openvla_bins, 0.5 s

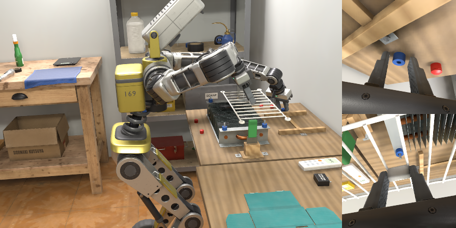R 308 -59 1408, 48 81 34, -6 -36 93, 34. L 547 -29 1791, 38 68 62, -70 -22 68, 31. Base. Camera 654, -5 -93 -36

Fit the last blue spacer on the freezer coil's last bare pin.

128 128 128 128 128 128 56 125 110 122 128 128 128 0 128 128 128
